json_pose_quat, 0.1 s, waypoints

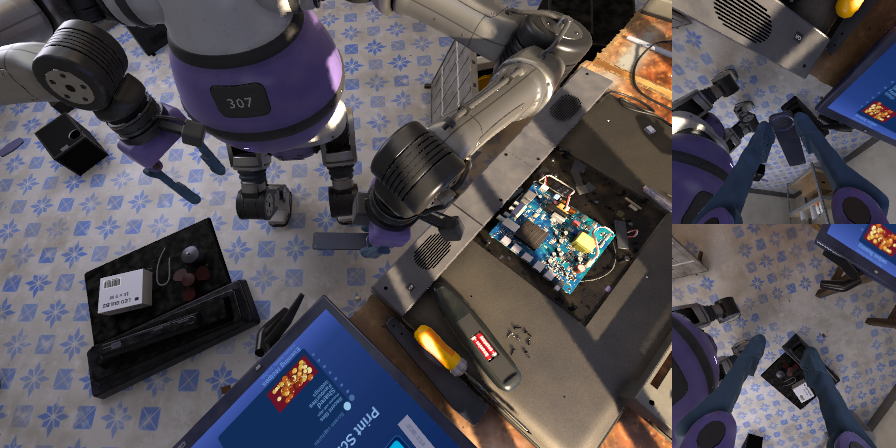R 400 -9 222, 13 19 -97, 83 -56 0, 46. L 491 261 173, -1 -21 -98, 100 -4 0, 26. Camera 667 251 663, -38 -9 -92, 0 100 -9
{"right": {"position": [0.400, -0.009, 0.222], "rotation": [0.052, -0.877, -0.468, -0.100], "gripper": 0.046}, "left": {"position": [0.491, 0.261, 0.173], "rotation": [0.073, 0.718, 0.688, -0.074], "gripper": 0.026}}

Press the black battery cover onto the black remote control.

{"right": {"position": [0.404, -0.002, 0.213], "rotation": [0.061, -0.861, -0.494, -0.105]}, "left": {"position": [0.485, 0.207, 0.180], "rotation": [0.066, 0.776, 0.622, -0.080], "gripper": 0.024}}
